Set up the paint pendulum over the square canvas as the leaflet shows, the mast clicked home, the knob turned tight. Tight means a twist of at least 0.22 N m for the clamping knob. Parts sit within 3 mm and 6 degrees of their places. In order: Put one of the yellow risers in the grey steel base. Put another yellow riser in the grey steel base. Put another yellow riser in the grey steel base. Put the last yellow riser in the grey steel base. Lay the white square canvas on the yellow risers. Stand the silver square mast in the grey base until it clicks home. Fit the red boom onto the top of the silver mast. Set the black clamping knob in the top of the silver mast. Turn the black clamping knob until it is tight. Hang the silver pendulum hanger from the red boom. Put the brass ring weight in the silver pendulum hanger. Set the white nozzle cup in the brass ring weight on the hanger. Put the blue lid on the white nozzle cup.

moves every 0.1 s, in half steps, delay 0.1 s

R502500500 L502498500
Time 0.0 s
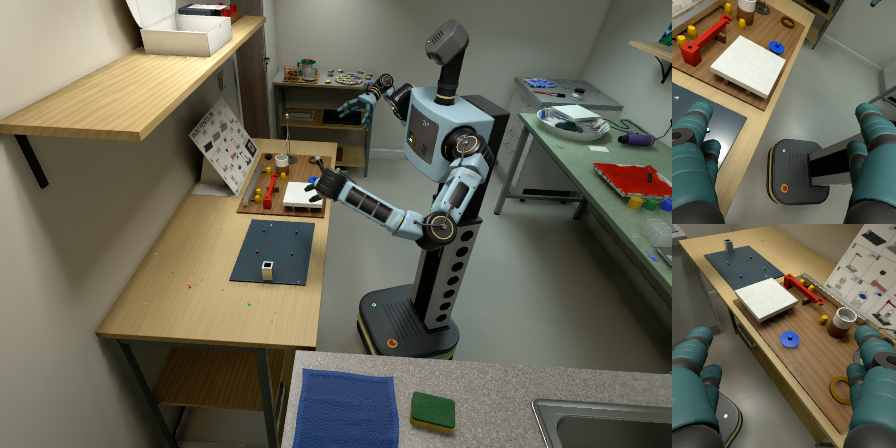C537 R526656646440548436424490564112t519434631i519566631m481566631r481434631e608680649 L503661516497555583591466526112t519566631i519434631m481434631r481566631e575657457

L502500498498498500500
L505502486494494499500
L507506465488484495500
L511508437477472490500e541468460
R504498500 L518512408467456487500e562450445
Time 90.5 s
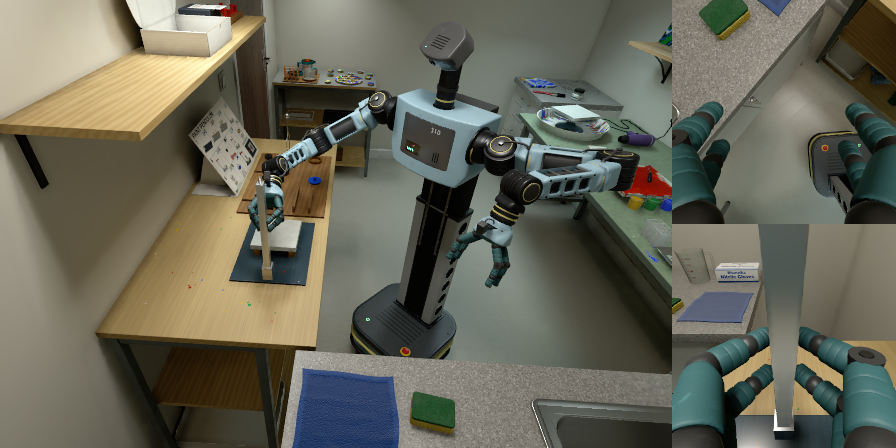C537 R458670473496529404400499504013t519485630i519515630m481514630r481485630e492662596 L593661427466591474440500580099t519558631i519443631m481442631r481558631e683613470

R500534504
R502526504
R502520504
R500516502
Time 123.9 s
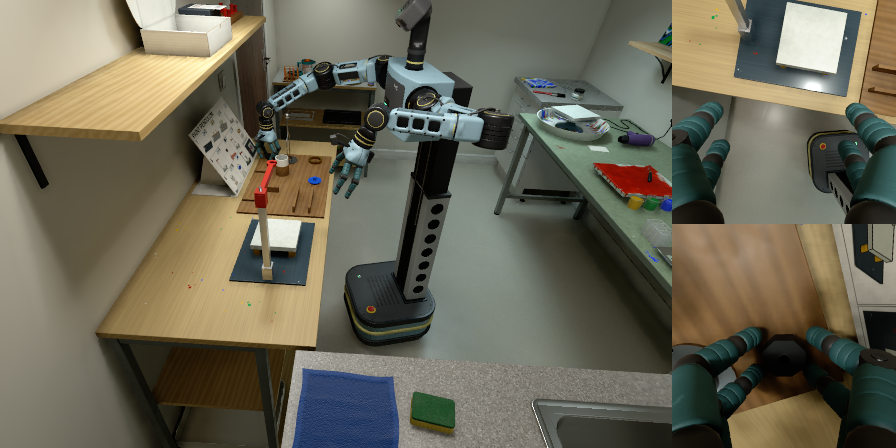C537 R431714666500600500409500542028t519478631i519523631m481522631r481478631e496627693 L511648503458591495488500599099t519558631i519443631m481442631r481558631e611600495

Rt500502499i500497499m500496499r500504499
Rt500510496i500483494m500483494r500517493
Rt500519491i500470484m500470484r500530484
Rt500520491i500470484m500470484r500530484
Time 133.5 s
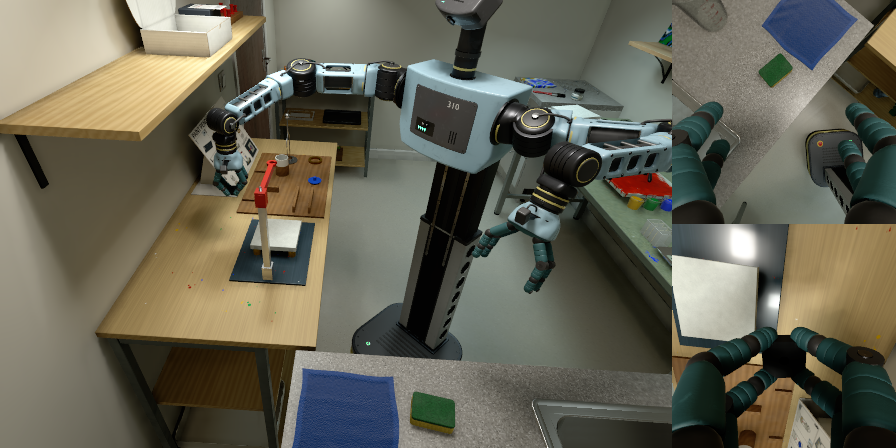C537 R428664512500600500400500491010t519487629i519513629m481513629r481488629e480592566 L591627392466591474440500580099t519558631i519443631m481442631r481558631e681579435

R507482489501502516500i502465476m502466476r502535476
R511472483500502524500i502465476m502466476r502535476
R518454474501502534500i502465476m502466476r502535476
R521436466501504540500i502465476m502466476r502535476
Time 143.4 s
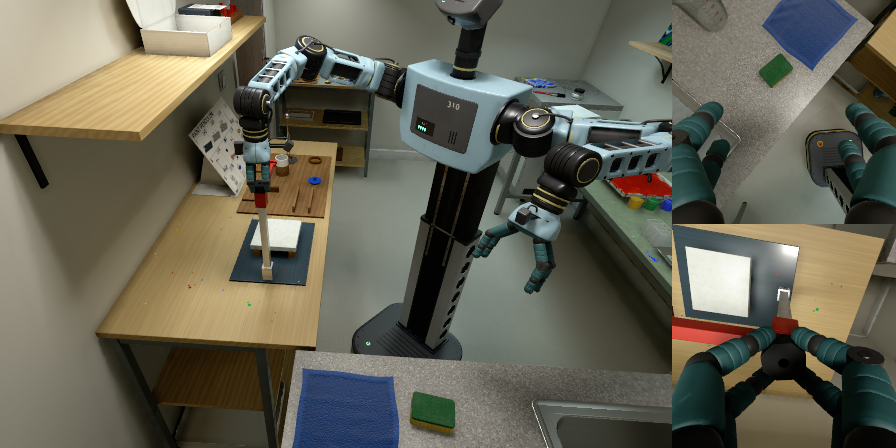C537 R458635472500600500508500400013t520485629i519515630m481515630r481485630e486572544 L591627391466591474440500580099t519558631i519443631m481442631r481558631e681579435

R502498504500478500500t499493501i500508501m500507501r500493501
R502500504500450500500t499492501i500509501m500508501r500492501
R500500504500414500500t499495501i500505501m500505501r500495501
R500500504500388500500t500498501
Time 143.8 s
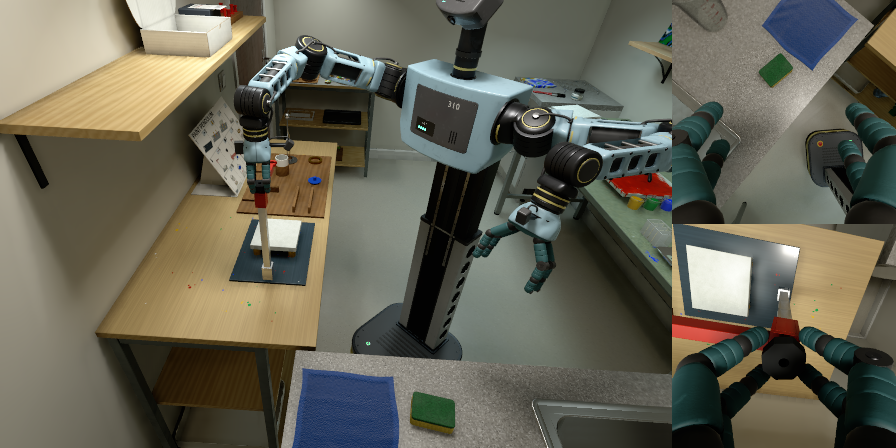C537 R458634472500600500522500402029t519478630i519522630m481522630r481478630e486572544 L592627392466591474440500580099t519558631i519443631m481442631r481558631e681579435

R500500504500370500500
R500498504500364500500
R500500504500360502500
R500498504500360502500
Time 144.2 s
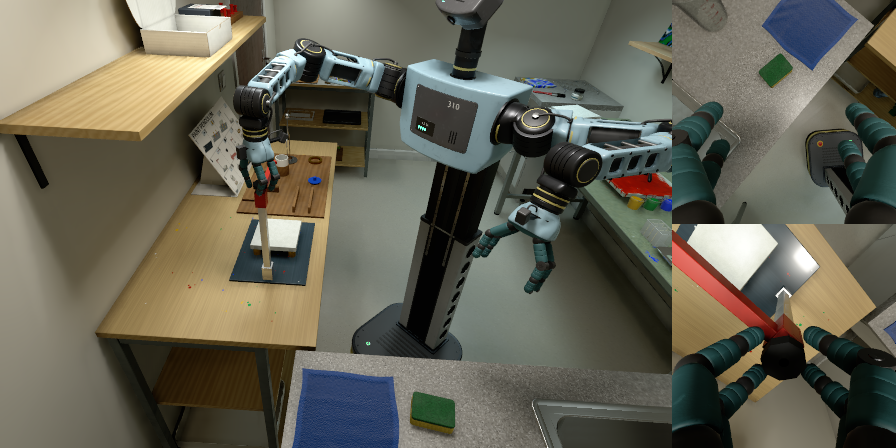C537 R458634472500600500580500440031t519477631i519524631m481523631r481477631e485574544 L591627392466591474440500580099t519558631i519443631m481442631r481558631e681579435

R500498504500360502500
R502500504500360500500
R502500502500360500500
R500500504500360500500e500504496
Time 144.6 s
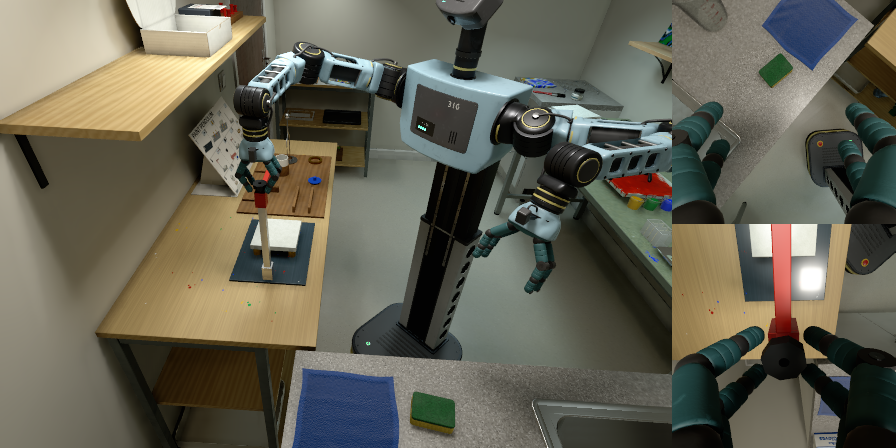C537 R458634472500600500599500513031t519477631i519524631m481523631r481477631e484576545 L591627392466591474440500580099t519558631i519443631m481442631r481558631e681579435

R500498504500360502500
R500498504500360502500
R502498504500360502500
R502500504500360500500
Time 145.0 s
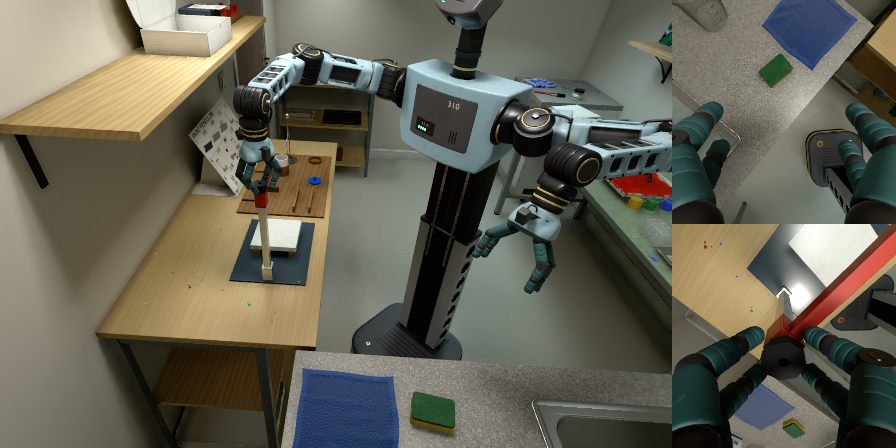C537 R458634472500600500561500579031t519477631i519524631m481523631r481477631e484577545 L591627392466591474440500580099t519558631i519443631m481442631r481558631e681579435

R500500502500360500500
R500500504500360500500
R500500504500360500500
R500500504500360500500
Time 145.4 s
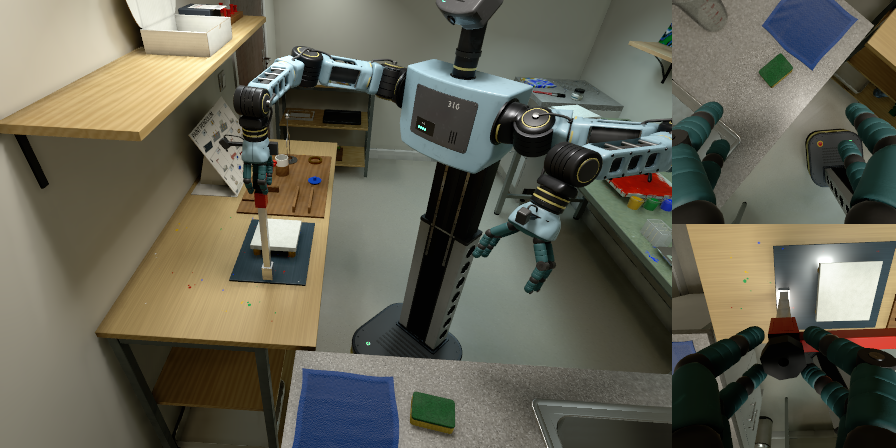C537 R458634472500600500488500599031t519477631i519524631m481523631r481477631e484579545 L591627392466591474440500580099t519558631i519443631m481442631r481558631e681579435

R500498502498360500500
R500498504498360500500
R502498504498360502500e498504498
R500500504500360502500
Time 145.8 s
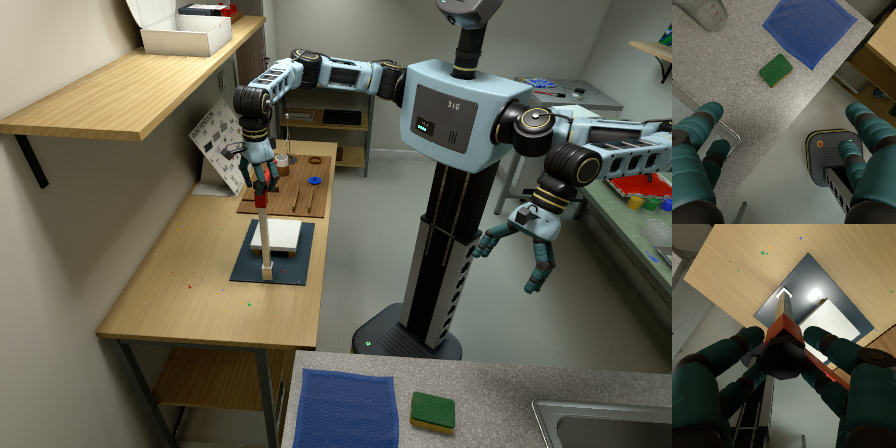C537 R458634472500600500422500562031t519477631i519524631m481523631r481477631e483580545 L591627392466591474440500580099t519558631i519443631m481442631r481558631e681579435

R500498504500360502500
R500500504500360500500
R502498504500360500500
R502498502500364500500t500505500i500496500m500496500r500504500
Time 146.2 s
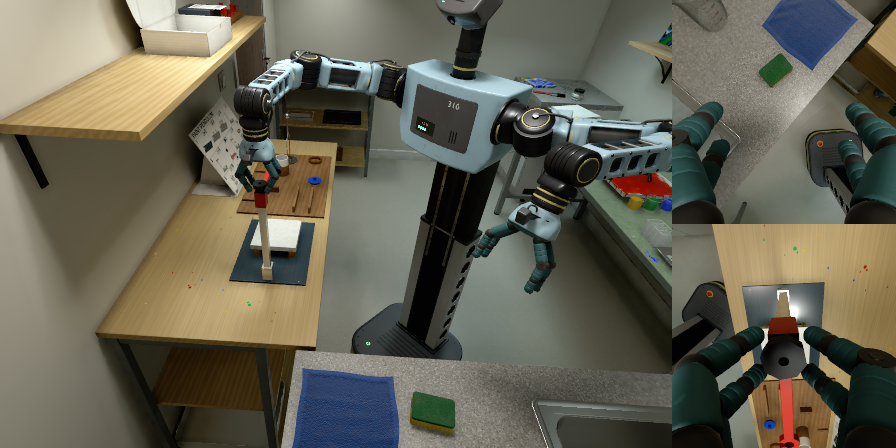C537 R458634472500600500401500489031t519477631i519524631m481523631r481477631e483581545 L591627392466591474440500580099t519558631i519443631m481442631r481558631e681579435

R500500502500382502500e502500496
R500500502500406500500i500496500m500496500
R500500504500442500500t500505500i500496500m500496500r500504500
R500498504500470500500t500504500i500496500m500496500r500504500
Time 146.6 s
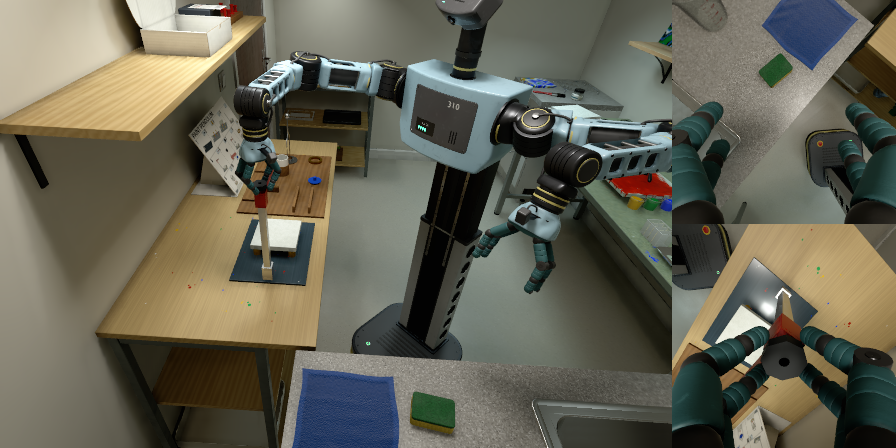C537 R458634472500600500426500432022t519481631i519520631m481520631r481480631e483581545 L591627392466591474440500580099t519558631i519443631m481442631r481558631e681579435

Ri500496500m500496500r500504500
Rt500501500i500499500m500499500r500500501
Rt500508497i500488496m500488496r500511496
Rt500515493i500479490m500479490r500521490
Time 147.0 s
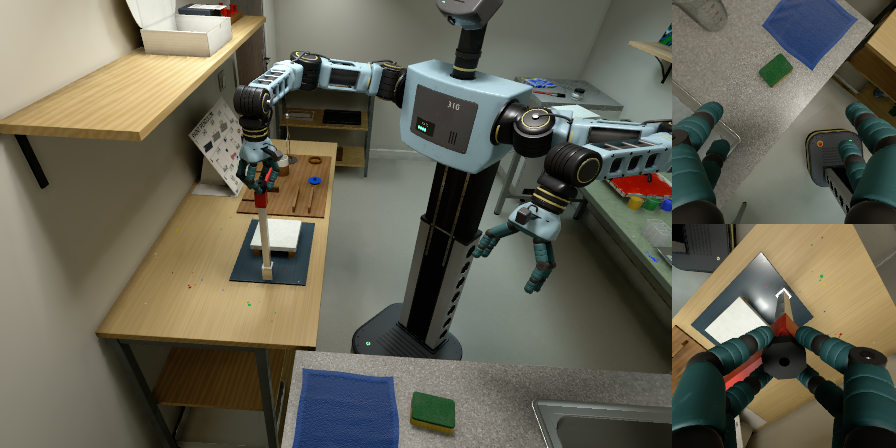C537 R458634472500600500432500426017t519484631i519517631m481517631r481483631e483581545 L591627392466591474440500580099t519558631i519443631m481442631r481558631e681579435

Rt500516492i500477488m500476488r500523488
R502498504t499514494i500481491m500480490r500519491
R502496506t499512495i500483493m500483492r500516493
Ri500483492m500482492
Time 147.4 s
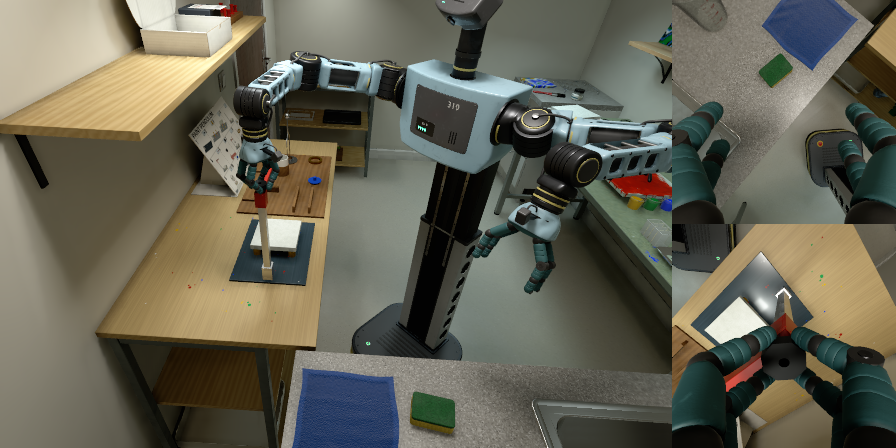C537 R458635472500600500432500426011t519487630i519514630m481514630r481487629e483581545 L591627391466591474440500580099t519558631i519443631m481442631r481558631e681579435

hold
hold
R500496506500524500500
R500498506500550500500
R500498506500588500500
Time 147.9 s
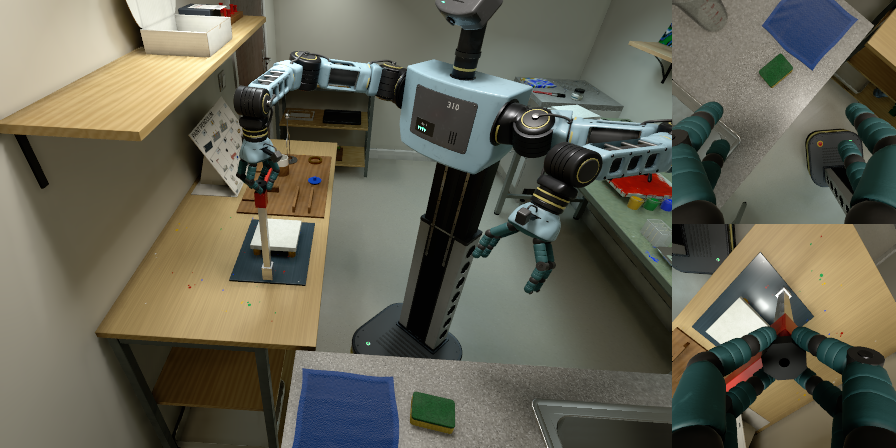C537 R458635472500600500425500434011t519487630i519514630m481514630r481487629e483581545 L591627391466591474440500580099t519558631i519443631m481442631r481558631e681579435

R502496506500618500500t499514494i500480490m500479490r500519491
R500496506500638500500t499516493i500477488m500476488r500522489
R500496506498648498500t499517492i500475486m500474486r500524487
R500496506498650498500e502490496
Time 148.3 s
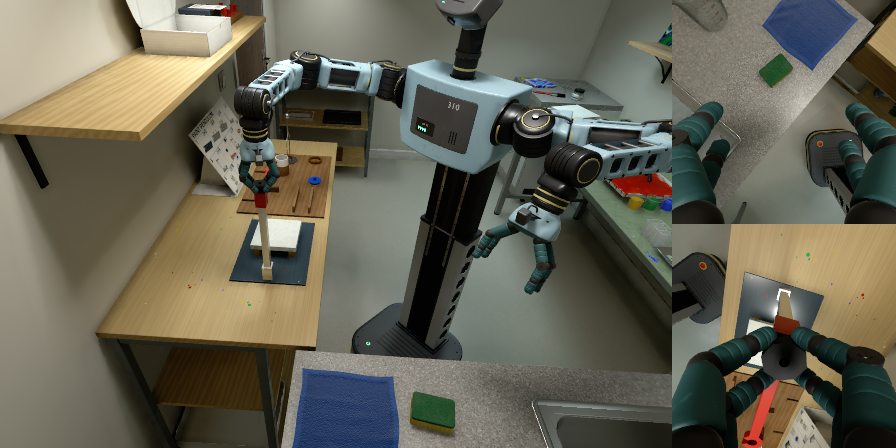C537 R458635472500600500400500496011t519487630i519513629m481514630r481487629e483581545 L591627391466591474440500580099t519558631i519443631m481442631r481558631e681579435

R502496506498652500500i500476487
R502496506500652500500r500523488
R502496506500652500500
R500496506500650500500
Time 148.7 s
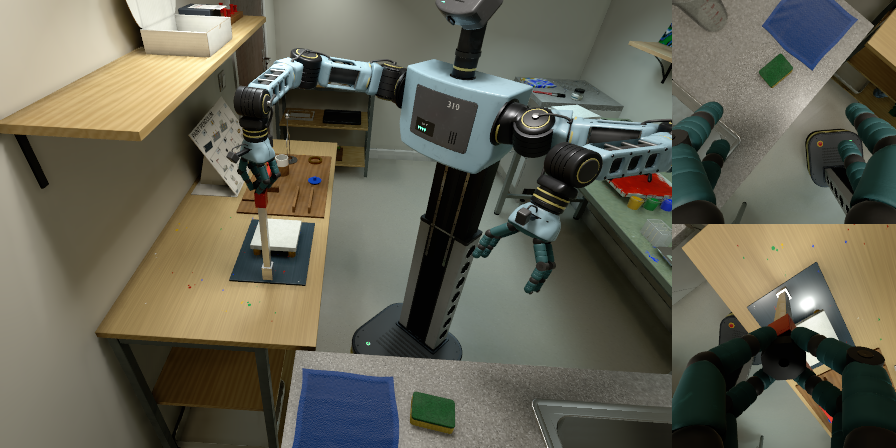C537 R458635472500600500430500572011t519487630i519513629m481514630r481487629e483579545 L591627391466591474440500580099t519558631i519443631m481442631r481558631e681579435

R500496506498650500500
R500496506498650500500
R500496506498646500500e504488496
R500496506500620498500
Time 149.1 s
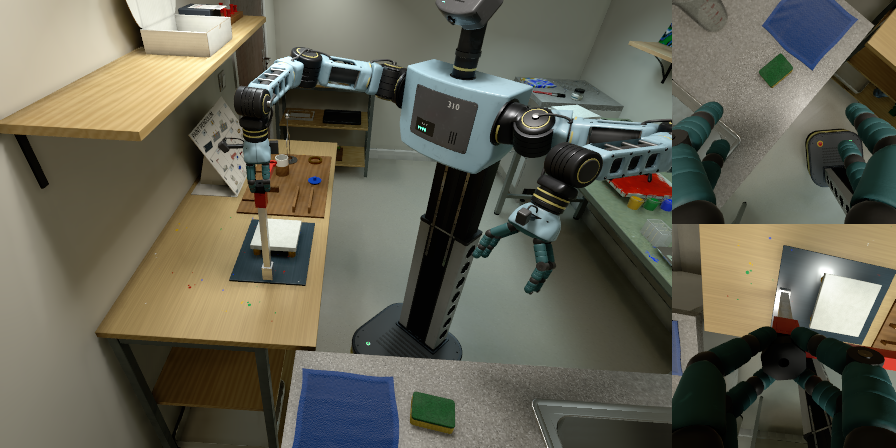C537 R458635472500600500506500600011t519487630i519513629m481514630r481487629e484578545 L591627391466591474440500580099t519558631i519443631m481442631r481558631e681579435

R500496506500590500500
R500496506500566500500
R502496506500556500500
R500496506498552500500 L500498506
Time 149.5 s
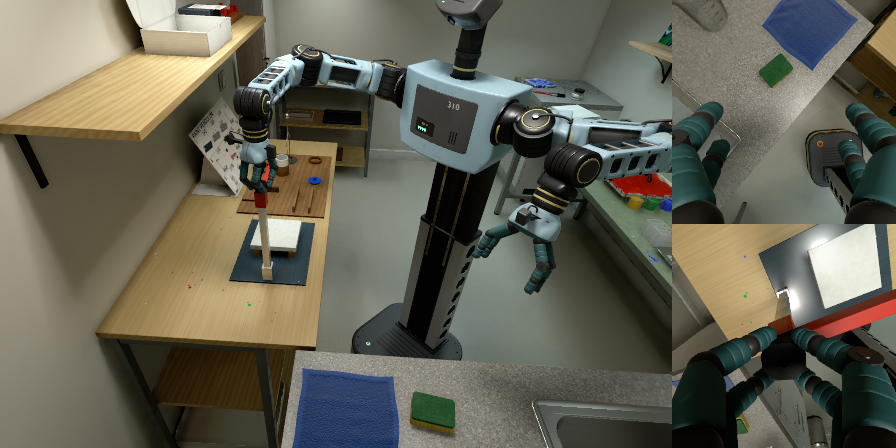C537 R458635472500600500549500587010t519487630i519513629m481514630r481487629e484577545 L591627391466591474440500580099t519558631i519443631m481442631r481558631e681579435

R500496506498550500500
R500496506500550500500
R502496506500550500500
R500496506500550500500
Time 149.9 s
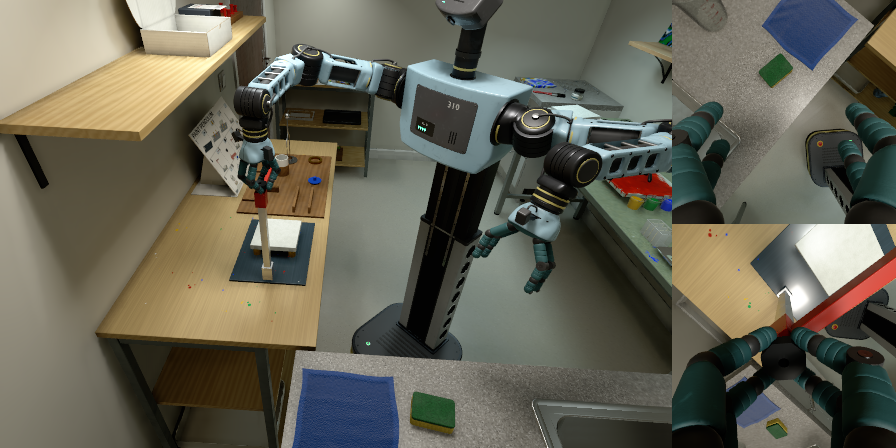C537 R458635472500600500571500570010t519487630i519513629m481514630r481487629e484577545 L591627391466591474440500580099t519558631i519443631m481442631r481558631e681579435

R500496506500548500500
R500496506500548500500t499512495i500484493m500483492r500515493
R502496506500554500500t499513494i500482491m500480490r500517492
R502496506500580500500t499515493i500479490m500478488r500520490
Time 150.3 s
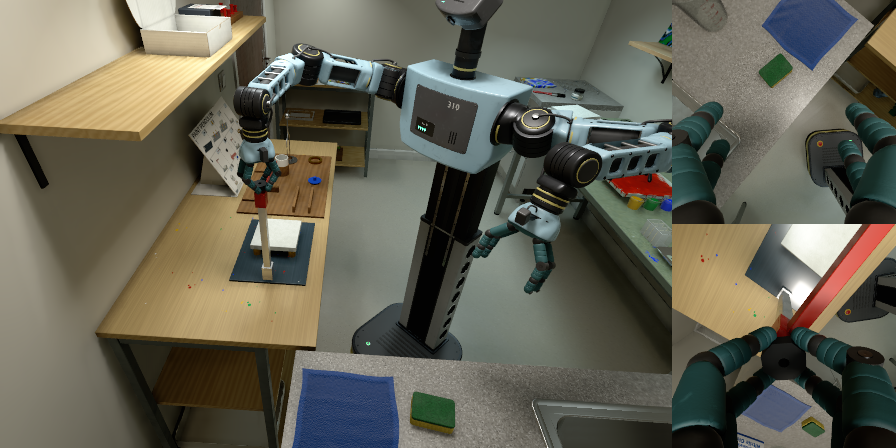C537 R458635472500600500588500548011t519486630i519513629m481514630r481487630e484577545 L591627391466591474440500580099t519558631i519443631m481442631r481558631e681579435

R500496506500610500500t499517492i500476487m500475486r500524488
R500496506498634500500m500474485r500524487
R500496506498646500500m500474486e506484496
R502496506498650500500r500523488
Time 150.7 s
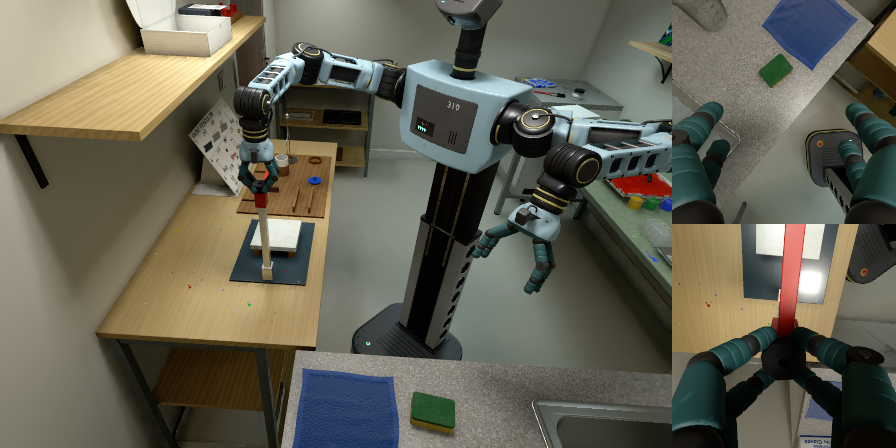C537 R458635472499600500599501484010t519487630i519513629m481514630r481487629e484575545 L591627391466591474440500580099t519558631i519443631m481442631r481558631e681579435

R502496506500650498500
R502496506500650498500
R500496506500646498500
R502496506500628500500
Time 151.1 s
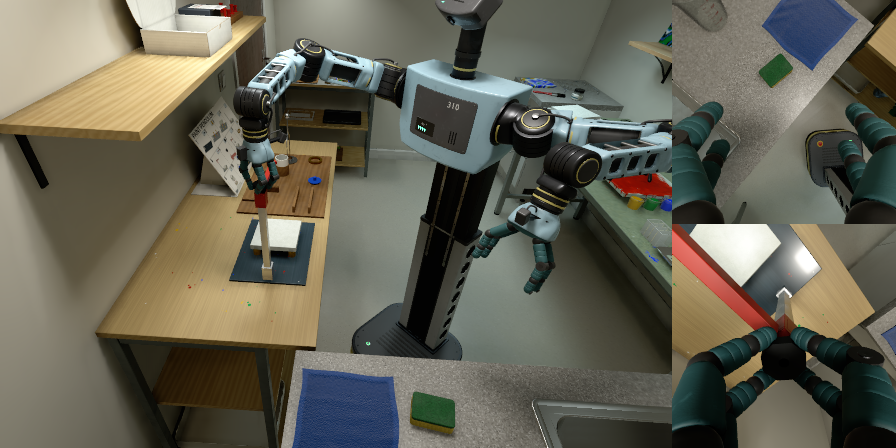C537 R458635472500600500555500416010t519487630i519513629m481514630r481487629e485573544 L591627391466591474440500580099t519558631i519443631m481442631r481558631e681579435

R502496506498602500500t499513494i500482491m500480490r500518491
R502496506498566500500t500504499i500494498m500493498r500506498
R500496506498538500500t500499500i500501500m500501500r500499500
R500496506500518500500t500497500i500503500m500503500r500497500
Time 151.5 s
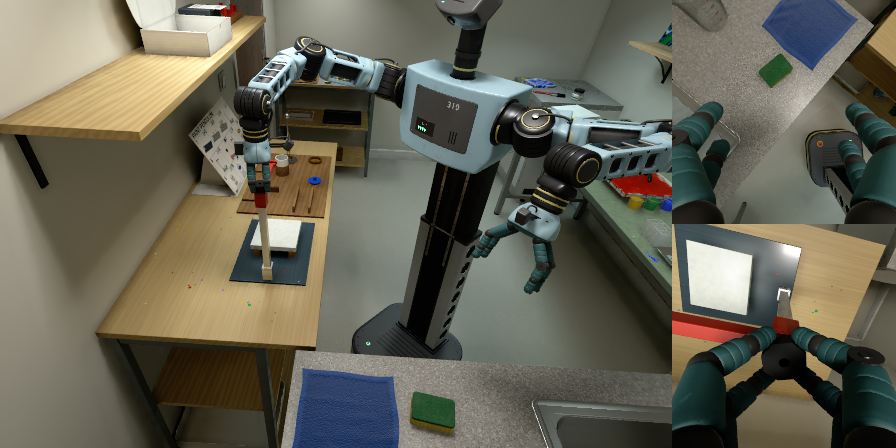C537 R458635472500600500512500401013t519486630i519515630m481515630r481486630e485572545 L591627392466591474440500580099t519558631i519443631m481442631r481558631e681579435

R502498506500506500500t500495500i500504500m500504500r500495500
R502498504500482500500t500492500i500507500m500506500r500492500
R500500504500452500500t499493501i500508501m500507500r500491501
R500500504500416500500i500506501m500506500r500494501
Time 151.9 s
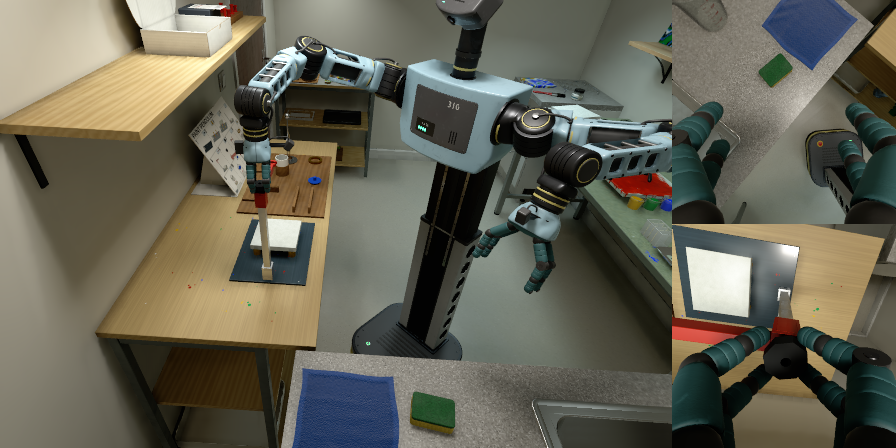C537 R458634473500600500518500402027t519478630i519521630m481521631r481479630e485572545 L591627392466591474440500580099t519558631i519443631m481442631r481558631e681579435

R500500504500388500500i500502501m500503501r500497501
R500500502500372500500
R500500502500364500500m500499500
R502500504500362502500m500499500
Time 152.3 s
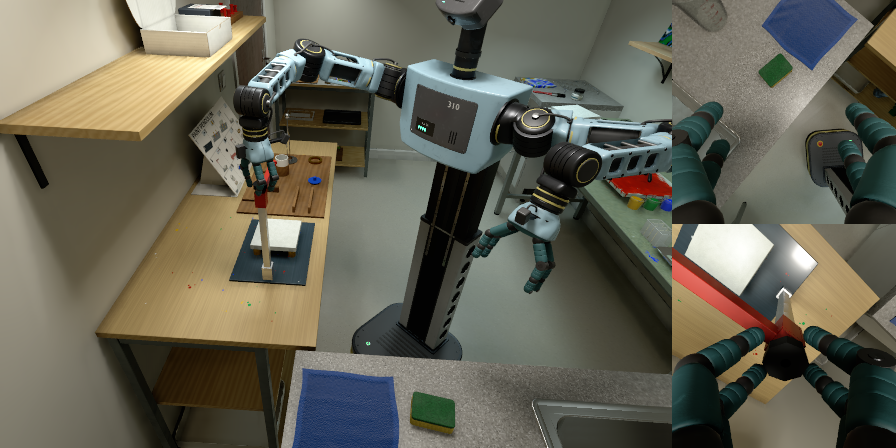C537 R458635472500600500574500433031t518477631i519523631m481524631r481476631e485575545 L591627392466591474440500580099t519558631i519443631m481442631r481558631e681579435

R502498504500360502500e498508498
R502498504500360502500
R500498504500360502500
R500500502500360500500
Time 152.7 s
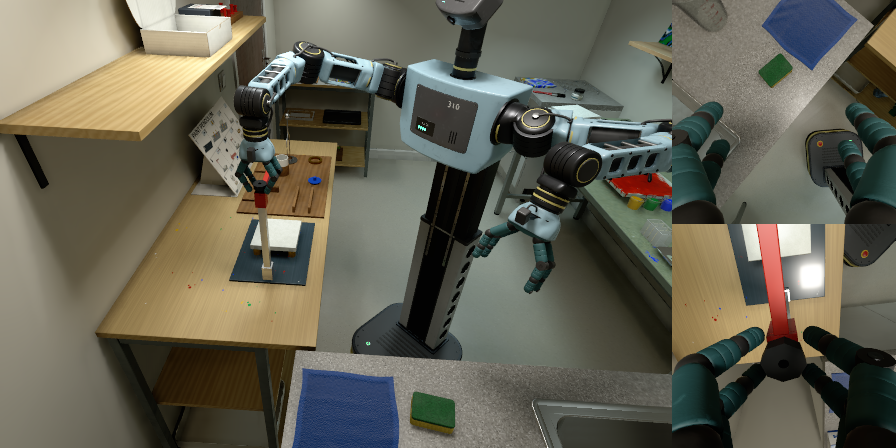C537 R458634473500600500600500504030t518477631i519523631m481524631r481476631e484576545 L591627392466591474440500580099t519558631i519443631m481442631r481558631e681579435

R500500504500360500500
R500498504500360500500
R500500504500360502500e500504498
R502498504500360502500
